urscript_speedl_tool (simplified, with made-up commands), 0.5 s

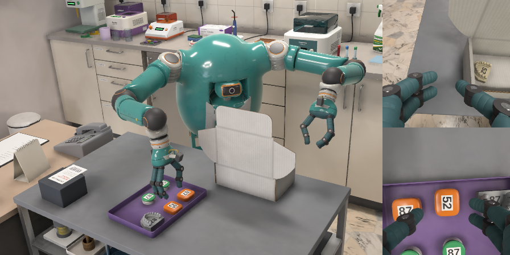R -115 771 1235, 14 98 -15, -62 -3 -78, 61, tips 0 -40 145, 12 38 147, -12 38 147. L 363 689 1348, -38 74 -56, -83 0 56, 24, tips 0 21 146, 12 -20 147, -12 -20 147. Base. Camera 853, -3 41 91, 100 7 0

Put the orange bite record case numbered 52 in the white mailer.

right: speedl(in_tool([0.004, 0.010, 0.004, 0.00, 0.00, 0.00]), a=5)
right: rq_move(131)
right: set_thumb([0.000, 0.000, 0.000])
right: set_index([0.000, 0.000, 0.000])
right: set_middle([0.000, 0.000, 0.000])
left: speedl(in_tool([0.000, 0.000, 0.000, 0.00, 0.00, 0.00]), a=5)
left: rq_move(206)
left: set_thumb([0.000, 0.000, 0.000])
left: set_index([0.000, 0.000, 0.000])
left: set_middle([0.000, 0.000, 0.000])
set_base([0.000, 0.000, 0.000])
